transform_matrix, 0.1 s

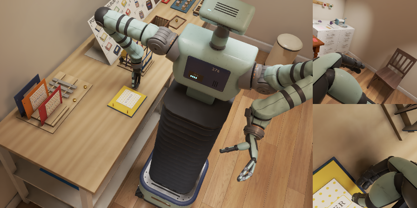R -39 -377 35, 74 19 -64, -67 15 -73, 15, tips 13 26 104, 20 52 106, 6 55 106. L 497 205 498, 68 -58 -44, -61 -78 9, 81, tips 13 10 103, 18 -89 104, 3 -89 105. Base. Camera 1059 99 1322, -62 -18 -76, -41 90 11
right matrix: 0.045 -0.670 0.741 -0.039 -0.970 0.149 0.194 -0.377 -0.240 -0.727 -0.643 0.035; gripper: 0.015; thumb: 0.013 0.026 0.104; index: 0.020 0.052 0.106; middle: 0.006 0.055 0.106
left matrix: 0.397 -0.614 0.682 0.497 -0.211 -0.784 -0.583 0.205 0.893 0.088 -0.441 0.498; gripper: 0.081; thumb: 0.013 0.010 0.103; index: 0.018 -0.089 0.104; middle: 0.003 -0.089 0.105
base: 0.000 0.000 0.000

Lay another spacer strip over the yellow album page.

right matrix: 0.083 -0.673 0.735 -0.035 -0.968 0.121 0.220 -0.380 -0.236 -0.730 -0.641 0.063; gripper: 0.020; thumb: 0.013 0.021 0.104; index: 0.020 0.057 0.105; middle: 0.006 0.057 0.105
left matrix: 0.398 -0.614 0.681 0.497 -0.210 -0.784 -0.584 0.205 0.893 0.089 -0.441 0.498
